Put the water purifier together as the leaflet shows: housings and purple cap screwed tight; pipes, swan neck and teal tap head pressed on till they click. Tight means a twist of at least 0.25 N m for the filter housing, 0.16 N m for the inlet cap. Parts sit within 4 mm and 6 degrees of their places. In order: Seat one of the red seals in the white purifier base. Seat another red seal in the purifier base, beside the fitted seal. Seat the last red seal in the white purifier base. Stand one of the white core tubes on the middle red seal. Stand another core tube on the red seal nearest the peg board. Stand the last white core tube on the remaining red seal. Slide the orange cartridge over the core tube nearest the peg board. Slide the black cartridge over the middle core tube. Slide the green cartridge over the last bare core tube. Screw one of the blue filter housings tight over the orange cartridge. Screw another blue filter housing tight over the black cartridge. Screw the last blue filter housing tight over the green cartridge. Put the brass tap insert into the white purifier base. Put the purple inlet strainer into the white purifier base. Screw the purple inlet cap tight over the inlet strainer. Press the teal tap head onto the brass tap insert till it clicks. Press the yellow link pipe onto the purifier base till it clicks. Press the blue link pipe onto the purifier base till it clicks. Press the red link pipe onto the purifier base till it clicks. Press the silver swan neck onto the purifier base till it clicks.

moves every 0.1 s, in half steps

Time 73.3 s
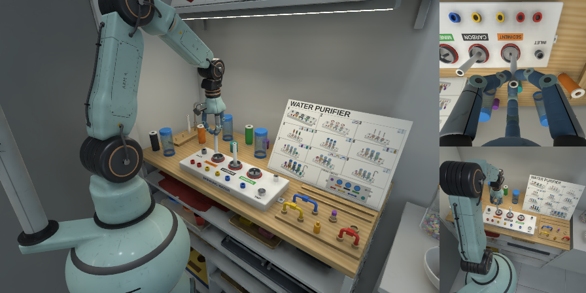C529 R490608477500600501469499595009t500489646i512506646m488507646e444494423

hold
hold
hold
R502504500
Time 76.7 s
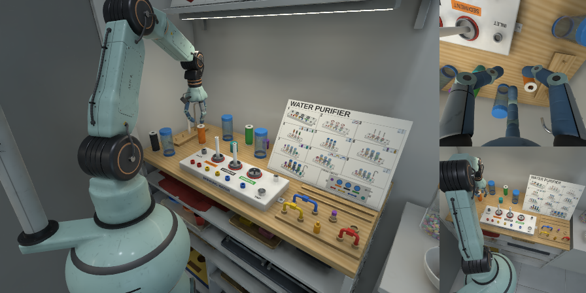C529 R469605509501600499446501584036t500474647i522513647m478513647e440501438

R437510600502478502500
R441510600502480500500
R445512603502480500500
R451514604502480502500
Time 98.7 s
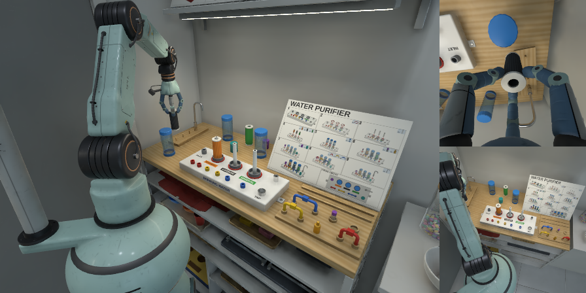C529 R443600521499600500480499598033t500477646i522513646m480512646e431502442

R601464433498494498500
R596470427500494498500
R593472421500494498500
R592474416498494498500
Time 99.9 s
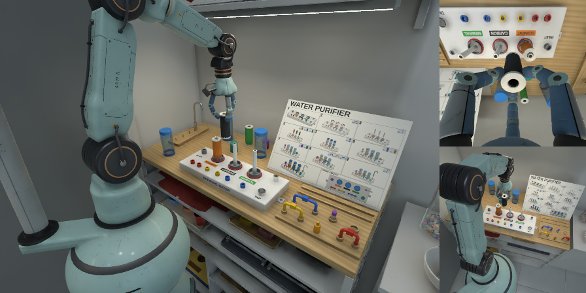C529 R502589467499600501469499595033t500476646i522513646m480512646e442491415

R541506457
R523504476
R510502490
hold
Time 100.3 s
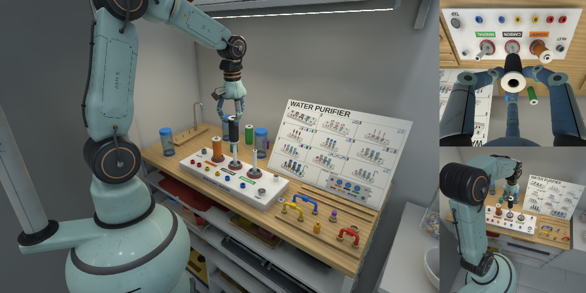C529 R508590460500600500469500595033t500476646i522513646m480512646e444491414

hold
hold
R500502500
R500506500
R500510500
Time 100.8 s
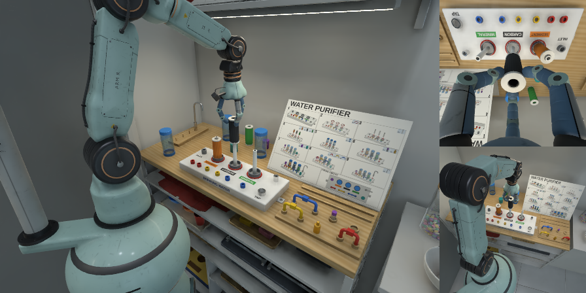C529 R508590460500600500469500595033t500476646i522513646m480512646e444491414

R500510500
R500510500
R500512500
R500510500
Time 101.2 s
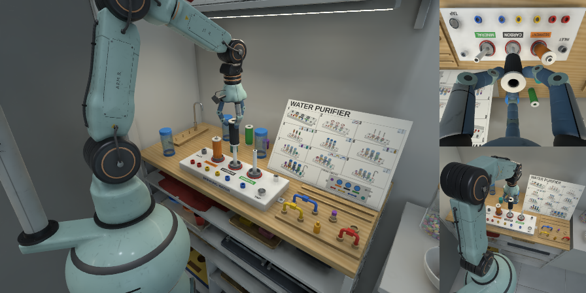C529 R508593460500600500469500595033t500476646i522513646m480512646e445491415

hold
hold
R500502500
R500510500
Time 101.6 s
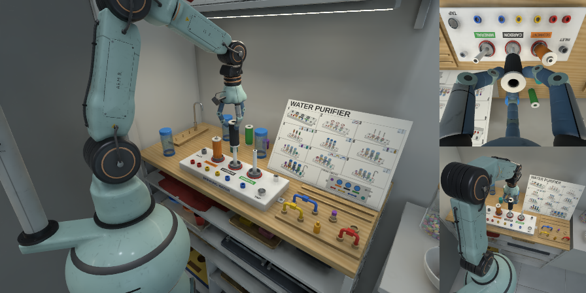C529 R508594460500600500469500595033t500476646i522513646m480512646e445491415

R500522500
R500538500
R500552500
R500558500
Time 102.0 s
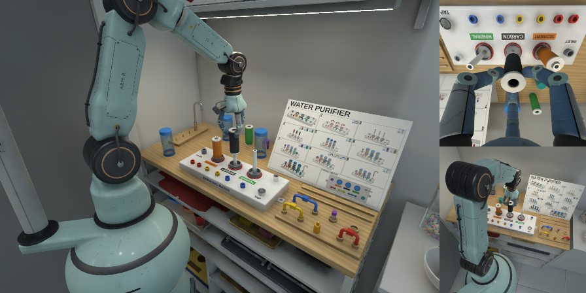C529 R508603460500600500469500595033t500476646i522513646m480512646e448493417

R502558502
R500552500
R500546500
R500536500
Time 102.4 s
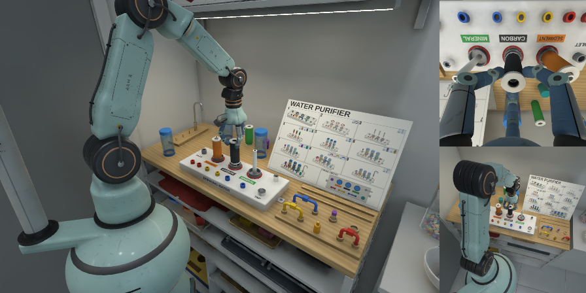C529 R508615460500600500469500595033t500476646i522513646m480512646e453496421

R500530500
R500522500
R500516500
R500508500i486490493m516490493
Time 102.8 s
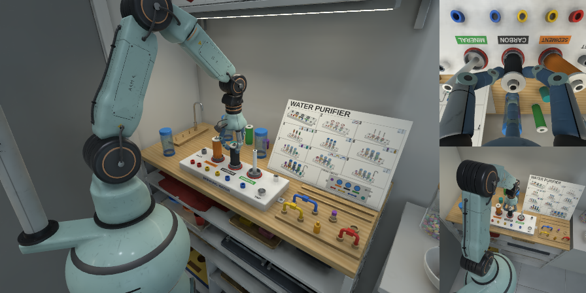C529 R508619460500600500469500595033t500476646i522513646m479512646e455497423

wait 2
Rt500507498i493495497m508495497
R500500500t500501500i500500501m501500500
R498488500t500498500i502501500m498501500
R500474502t500496500i503502500m497502500
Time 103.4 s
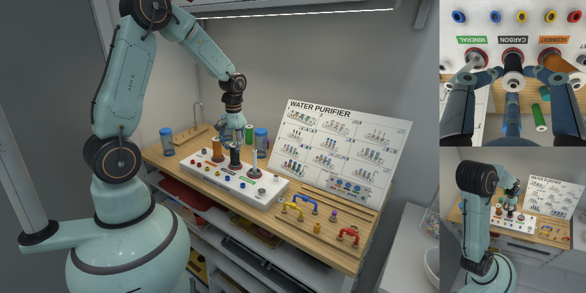C529 R508617461500600500469500595037t500474647i524514646m478513647e454497423

R507462514500506500500t500489499i509505499m490505499
R516456530500514502500t500480499i517510500m483510499
R527464560500524502500t500484500i513507501m486508500
R534480586500532500500
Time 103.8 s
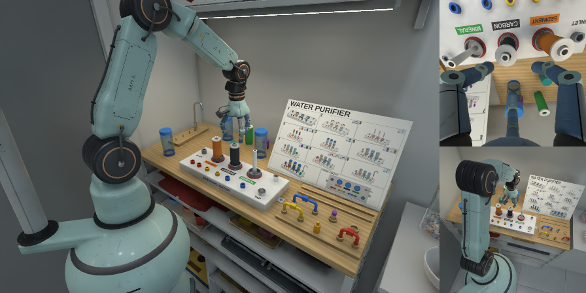C529 R513609470500600500483500599070t500456646i537522647m463521646e455498424

R534496603500538500500
R531506608500540500500
R530514614502540500500
R533520613502540498500
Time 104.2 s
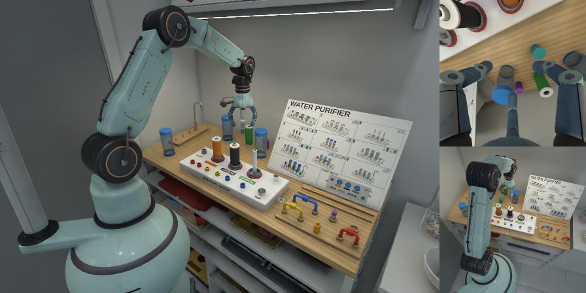C529 R520610494499600499513501599073t500455647i538522647m462522647e463509437

R534524613502538498500
R533526609502532500500
R529524600502524500500
R527522581502516498500
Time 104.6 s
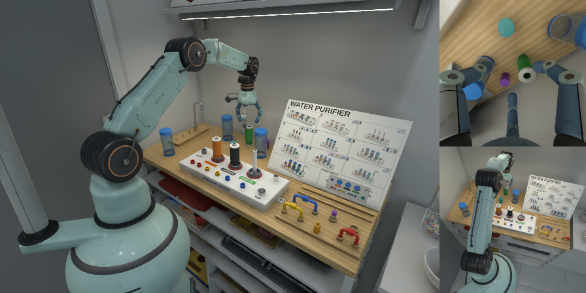C529 R527615517499600498534502594073t500455647i538522647m462522647e472528452

R519516557502508498500
R512510533502504498500
R505504515
hold
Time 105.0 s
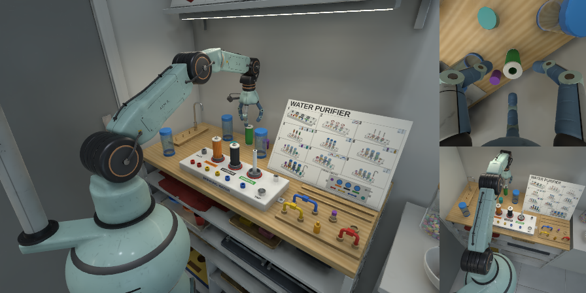C529 R529618523500600499537501593073t500455647i538522647m462522647e475540457

hold
hold
R500508500t500505500i495497500m504498500
R502518500
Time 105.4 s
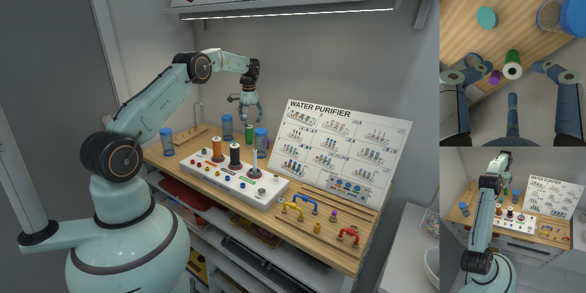C529 R529619523500600499537500593069t500457647i537521647m463521647e475539457

R502526500502500500500t500505500m504498500
R502530500t500505500i495497500m505497500
R500530500t500505500i495497500
R500528500t500505500i495497500m505497500
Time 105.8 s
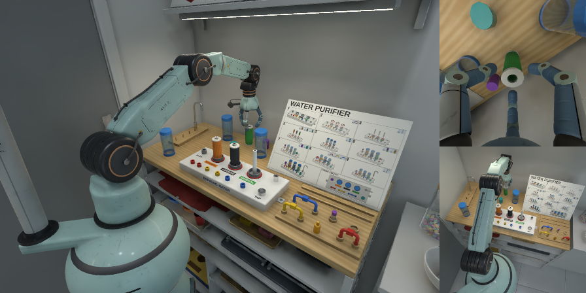C529 R530625523500600500537500593057t500464647i531518647m468518647e476541458

R500520500t500505500i495497500m505497500
R500514500t500505500i495497500m505497500
Rt500505500i495497500m505497500
Rt500505500i495497500m505497500
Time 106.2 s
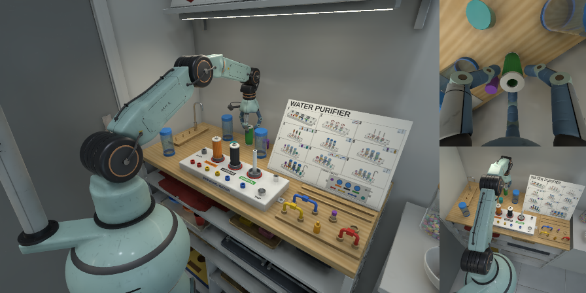C529 R530628523500600500537500593044t500470647i525515647m474515647e476542458

R500500500t500505500i495497500m505497500
Rt500505500i495497500m505497500
Rt500505500i495497500m505497500
Rt500501500i498499500m501499500
Rt500505498i492496497m507496497
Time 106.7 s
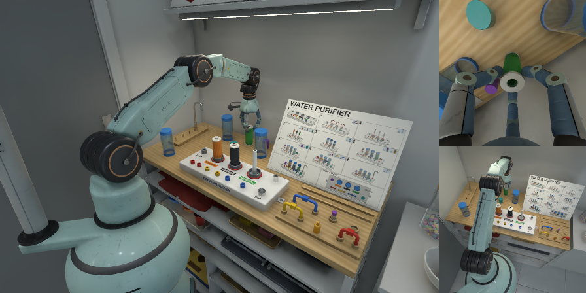C529 R530627523500600500537500593036t500474647i522513648m477513647e476542458

R500498500t500510496i486492493m513492494
R498488498500498500500t500514494i482490490m517490491
R498474491500496500500i483490491
R491456472500492500500t500509497i489493495m511494495
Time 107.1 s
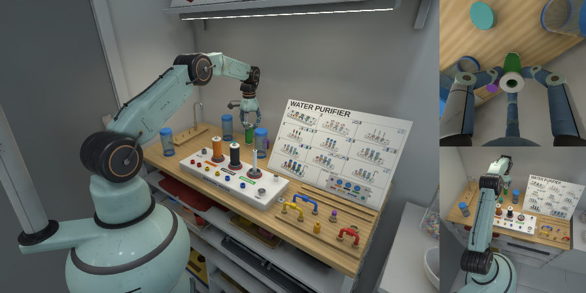C529 R529625523500600500536500593033t500475646i520512646m479512646e476540457

R482444449500486500500
R476436426500478500500t500510496i487493494m513493494
R474434405498472500500t500512495i485492493m514492493
R477438400498470500500t500513495i483491492m516491493
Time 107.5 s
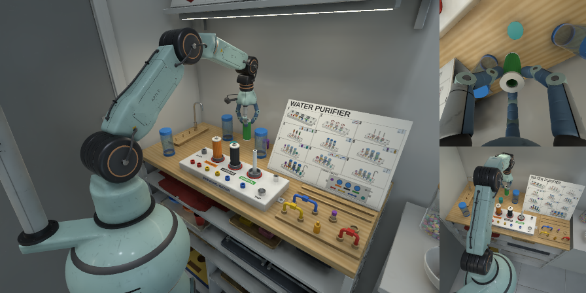C529 R525612507500600501521499598033t500475646i521511646m479512646e469519446

R482438396498468500500
R490442396498466502500t500513495
R499444394498466502500
R506448391498468502500
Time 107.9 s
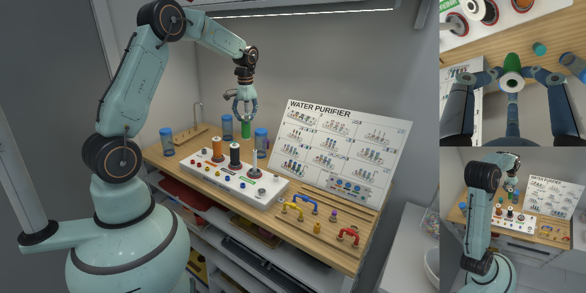C529 R522599484500600501496499600033t500475646i521511646m479512646e460503431

R510452388496470499500
R513460384496472499500
R515468385498474500500
R515482395498482502500
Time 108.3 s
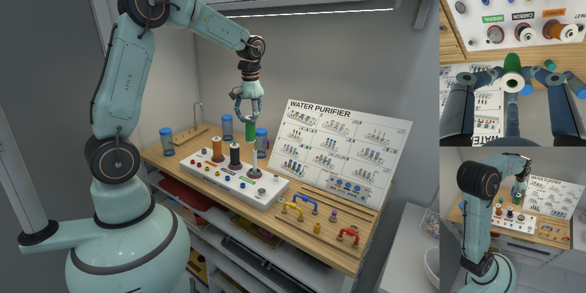C529 R524591463500600501477499597033t500475646i521511646m479512646e454495417

R511494413498488502500
R510500441498492500500
R507502465
R504502482
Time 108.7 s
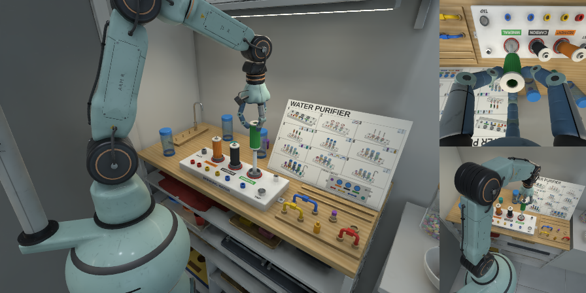C529 R526589445500600501469499595033t500475646i521511646m479512646e452492412

hold
hold
hold
R498502500
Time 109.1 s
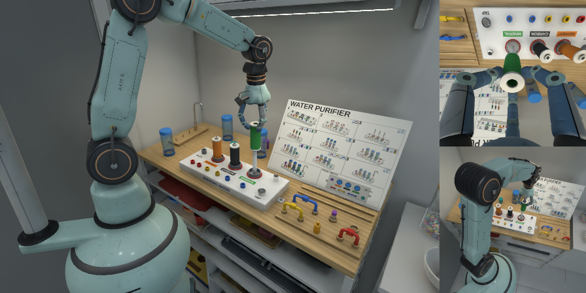C529 R526590445500600501469499595033t500475646i521511646m479512646e452492412

R496504499
R496506501
R498510502
R500512500
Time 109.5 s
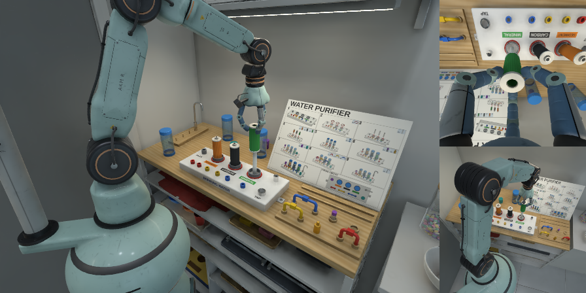C529 R525592445500600501469499595033t500475646i521511646m479512646e452493412

R502510500i483492492m515490493
R500508500
R500506500
hold
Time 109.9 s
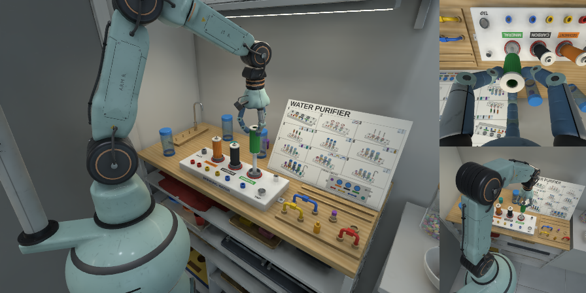C529 R525593445500600501469499595033t500475646i520512646m479512646e453493413

hold
R500500500
R500510500
R500522500
R500538500
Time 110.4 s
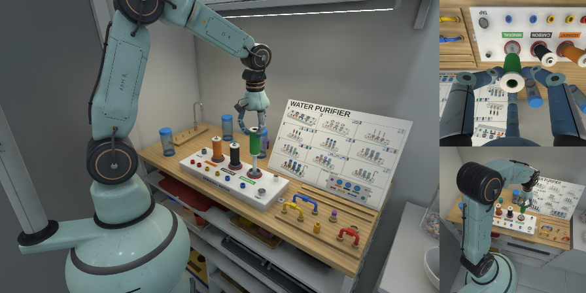C529 R525596445500600501469499595033t500475646i520512646m479512646e454493413

R500550500
R500556500
R500558500
R500554500
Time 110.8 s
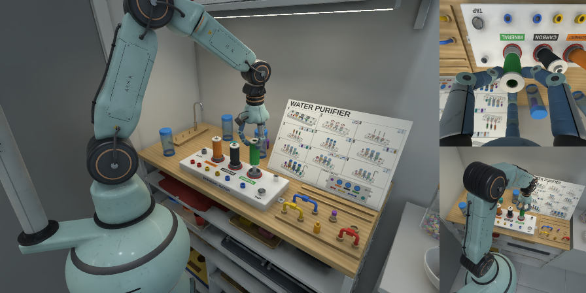C529 R526608445500600500469500595033t500475646i520512646m479512646e459496416

R500548498i484490492m516491492
R500536498
R500528500
R500522500
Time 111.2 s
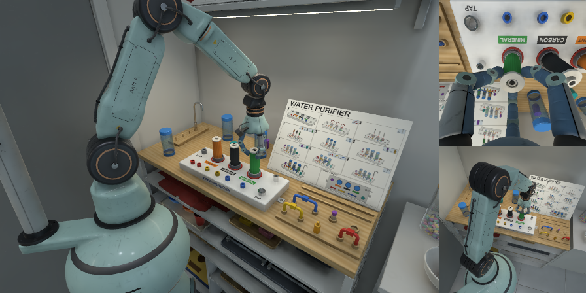C529 R526616445500600501469499595033t500475646i521511646m479512646e463499418

R500518500
R500510500
hold
hold
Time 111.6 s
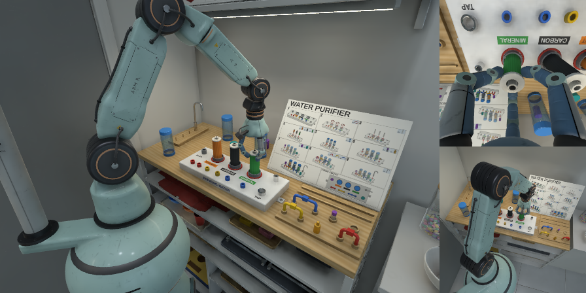C529 R526619445500600501469499595033t500475646i521511646m479512646e464499419

Rt500507498i491496497m508495497
R500498500t500501500i499500500m501500500
R500486500t500498500i502501500m498501500
R500472502t500496500i503502500m497502500
R495456513t500489499i510506499m491505499
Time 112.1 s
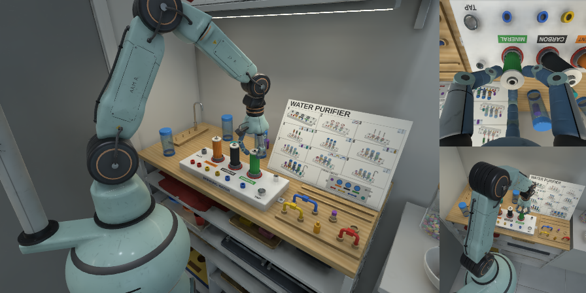C529 R525614445500600501469499595039t500472647i523513647m476514647e463498418

R491446533t500477500i520512500m481511500
R484452568t500476500i522513500m478513500
R476466597
R473482617t500493500m491505500
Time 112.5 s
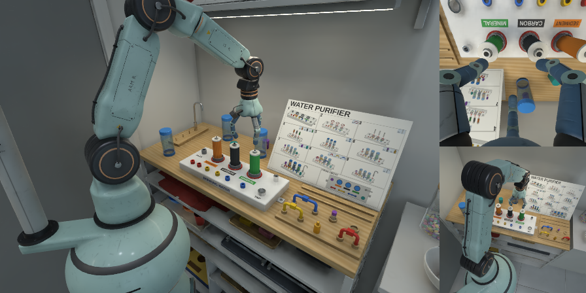C529 R522605462500600500469500595088t500447647i545526647m456526647e458497421

R470494620
R469504622
R469508622
R469510624
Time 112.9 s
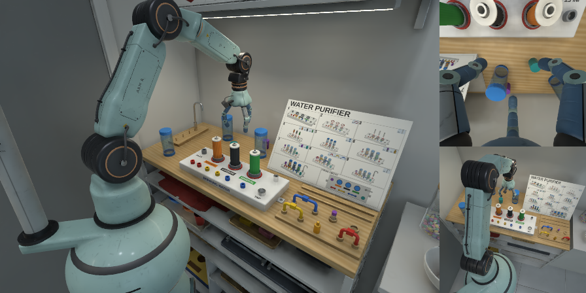C529 R515606489500600499469501595091t500446647i546527647m454527647e459503432

R471510625
R471510625500500502500
R469510624
R469512624502500500500
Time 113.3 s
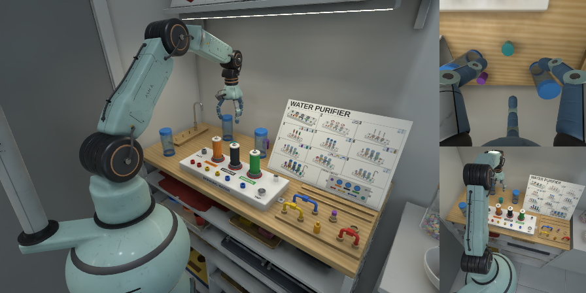C529 R509608516500600498469502595091t500446647i546527647m454527647e461516448

R472512621
R475510603
R481510584
R486508560
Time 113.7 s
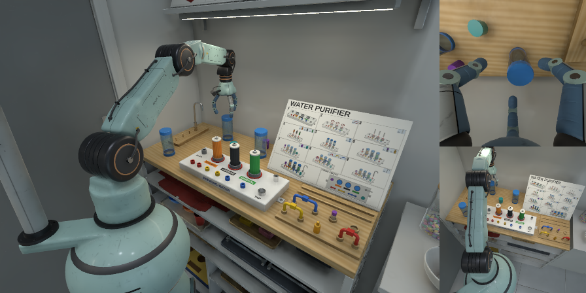C529 R504610537500600498469501595091t500446647i546527647m454527647e462533462

R491504537
R496502518
hold
hold
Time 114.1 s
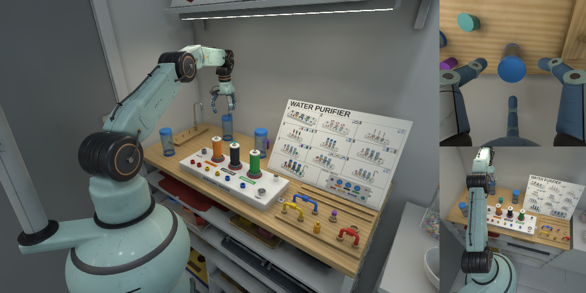C529 R503610541500600499469501595091t500446647i546527647m454527647e462540465

hold
R502506500t500505500i496498500m504497500
R502516500
R504524501t500505500i496498500
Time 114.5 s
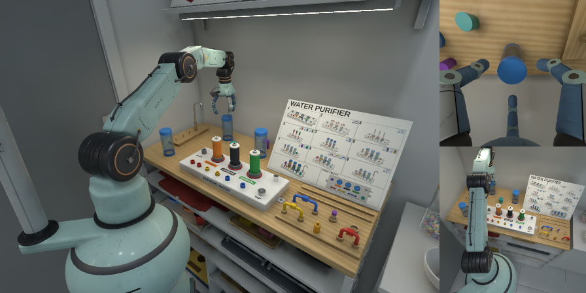C529 R503613541500600499469501595084t500450647i544525647m457525647e462540465

R504526501502500500500t500505500i496498500m504498500
R504528501t500505500i496498500m504498500
R502526498t500505500i496497500m504498500
R500520500t500505500i496497500m504498500
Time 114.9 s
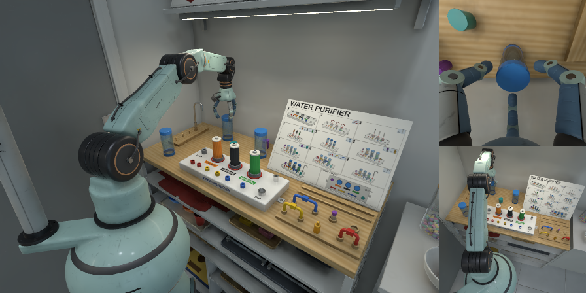C529 R504618541500600500469500595074t500456647i539523647m461523647e463541465

R500512500t500505500i496497500m504498500
Rt500505500i495498500m504498500
Rt500505500i495498500m505497500
Rt500506500i495498500m505497500
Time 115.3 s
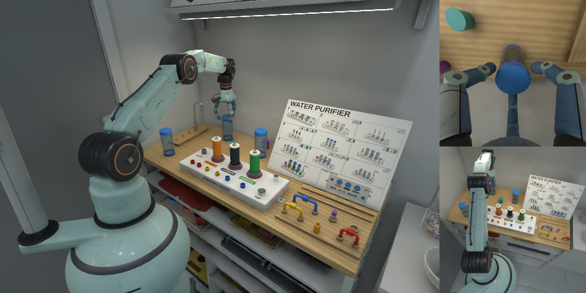C529 R504619541500600500469500595063t500462647i534520647m465520647e463541465

Rt500506500i495497500m505497500
Rt500506500i495497500m505497500
Rt500506500i495497500m505497500
Rt500501500i499499500m501499500
R500498500t500509497i489493496m511494496
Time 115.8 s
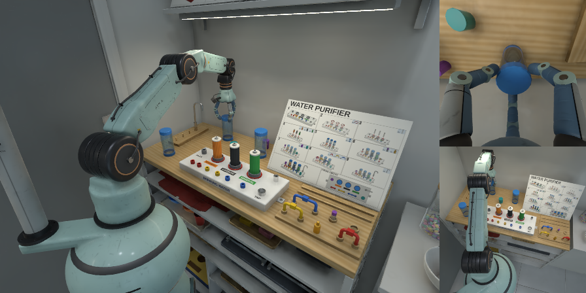C529 R504619541500600500469500595054t500467647i531518647m469518647e463541465

R500488500t500517493i478487491m521488491
R499474494t500524490i471483486m528484486
R495454475
R489436451
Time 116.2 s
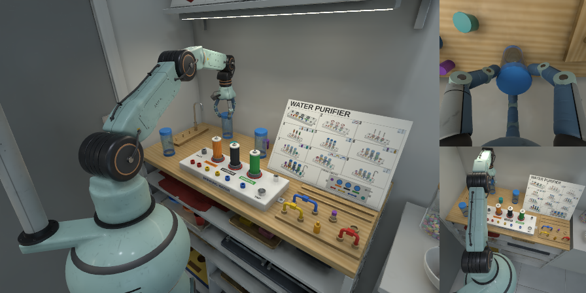C529 R503614539500600500469500595051t500469646i530518646m471517646e462536463

R486426426t500521492
R482422409
R479424402
R480426398498500500500
